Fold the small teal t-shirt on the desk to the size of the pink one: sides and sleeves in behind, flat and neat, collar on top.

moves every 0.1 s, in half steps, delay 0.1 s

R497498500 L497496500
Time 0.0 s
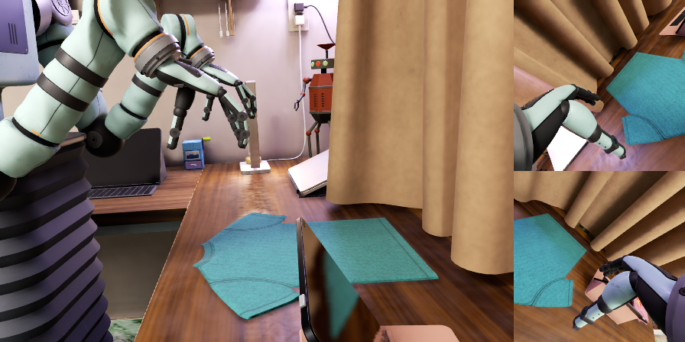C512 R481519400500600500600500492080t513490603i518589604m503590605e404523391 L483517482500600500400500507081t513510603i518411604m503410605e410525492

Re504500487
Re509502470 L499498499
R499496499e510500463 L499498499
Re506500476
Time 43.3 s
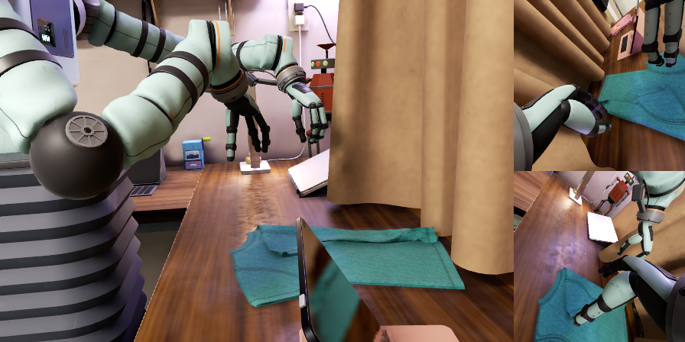C512 R492530441500600500556500583079t513493604i518585606m503586605e451515361 L523530471500600500434500575013t513473605i518448605m503449606e458482541

R501498534500490500500 L491498544500492500500 B498500476
R501496534500490500500 L491498544500490500500 B498500476
R501496537500490500500 L490498546500490500500 B498499476
R503496535501490499500 L490496546500490500500 B498499476
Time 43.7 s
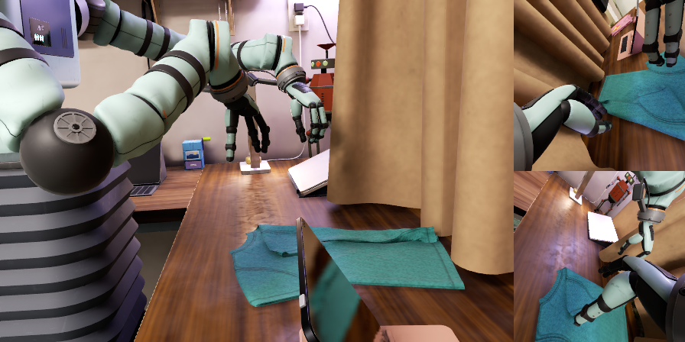C512 R492530441499600500555501583079t513493604i518585606m503586605e448513362 L523530471500600500435500576013t513473605i518448605m503449606e459482543

R501498534501490499500 L491496544500490500500 B498499476
R501498534500492500500 L491498544500492500500 B498499476
R501496534500492500500 L491496544501490501500 B497499476
R501496534501490499500 L490496546501490501500 B497500476
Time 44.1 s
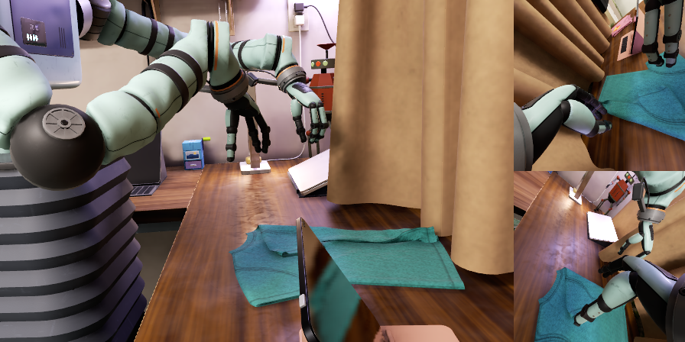C512 R493530441500600500556500583079t513493604i518585606m503586605e445512364 L523530471500600500435500576013t513473605i518448605m503449606e461480544

R500496535501490499500 L490496546501490499500 B498500476
R500496535500490500500e512498531 L491498544500490500500 B498499475
R502498532500490500500 L493498543500490500500 B498499476
R501498531500490500500 L491496541500492500500 B498499477
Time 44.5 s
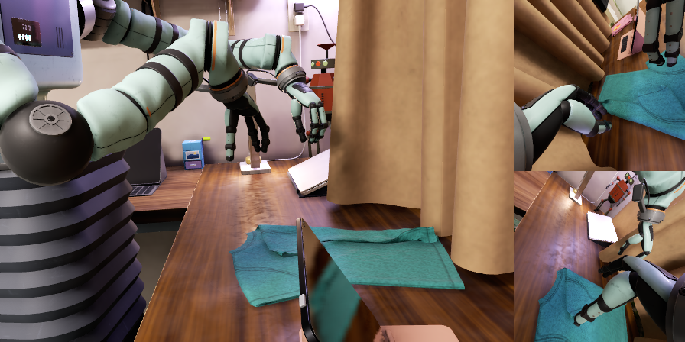C512 R492530441500600500555500583079t513493604i518585606m503586605e441511366 L523530471500600500434500575013t513473605i518448605m503449606e463478546

R501496531501492499500 L490496543500492500500 B498499477
R500496533501492499500 L490496540500492500500 B498499477
R500496533500490500500 L490498540500490500500 B498500478
R501496531500492500500 L493498540500490500500 B498500478
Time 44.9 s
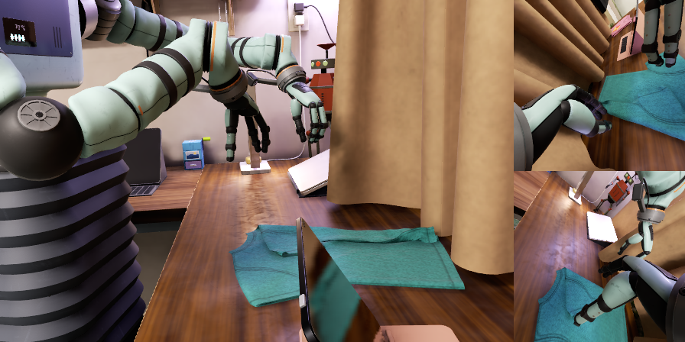C512 R492530441500600500555500583079t513493604i518585606m503586605e438510367 L523530471500600500435500576013t513473605i518448605m503449606e465476547

R501496528500492500500 L494498538500492500500 B498499479
R501496528501492499500 L493496537501492501500 B498499479
R501498525501492499500 L491496533503492500500 B498500480
R499498524500492500500 L491496533501492499500 B498500481
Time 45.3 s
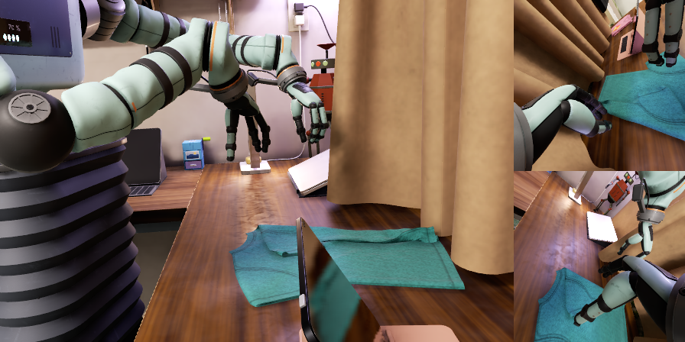C512 R492530441500600500556500583079t513493604i518585606m503586605e435508369 L523530470500600501435500576013t513473605i518448605m503449606e466473547

R499496527500494500500 L493496534500494500500 B499499482
R501496525501494499500 L493496534500494500500 B499499483
R502498521501494499500 L494498530500494500500 B498500483
R499496521500494500500 L494498527500494500500 B498500484
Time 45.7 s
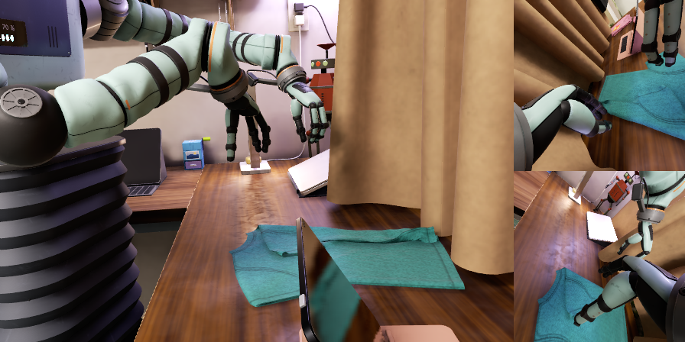C512 R493530441500600500556500583079t513493604i518585606m503586605e432507370 L523530471500600500435500576013t513473605i518448605m503449606e468471548

R498496520500494500500 L492496526500494500500 B499499485
R499498518500494500500 L494496524500494500500 B499499487
R499496516500494500500 L494498521500494500500 B499500488
R499496516500496500500 L495496520500496500500 B499500488
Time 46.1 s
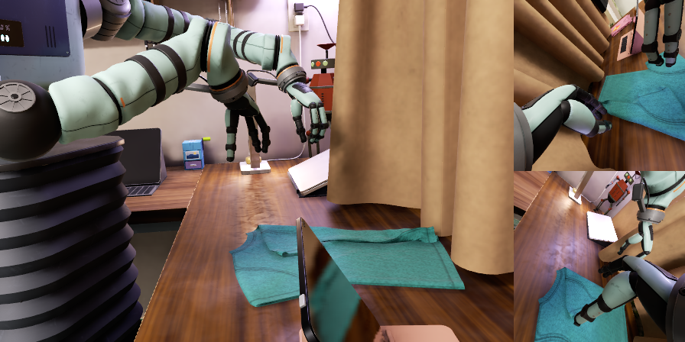C512 R492530441500600500556500583079t513493604i518585606m503586605e431505372 L523530470500600500435500576013t513473605i518448605m503449606e468468548

R499496516501496499500 L495496520500496500500 B499500489
R499498513501496499500 L495496517500496500500 B499500490
R498498511500496500500 L495496514 B499499492
R497496509 L495496511500498500500 B499499493
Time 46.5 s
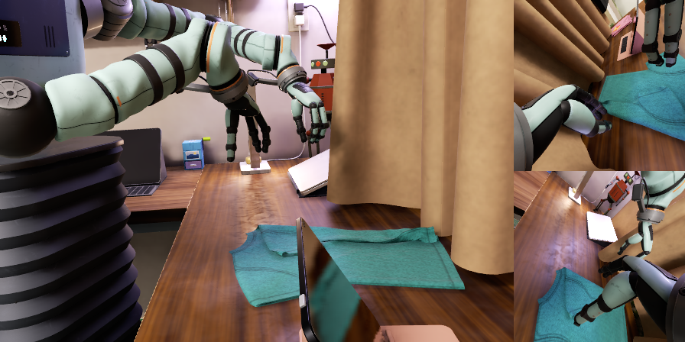C512 R492530441500600500556500583079t513493604i518585606m503586605e429504373 L523530471500600500435500576013t513473605i518448605m503449606e469466547

R497496506500498500500 L495496509 B500500494
R499496504 L496498507501498499500 B500500495
R500498506 L497498506 B500500497
L497496503500498500500 B500500498
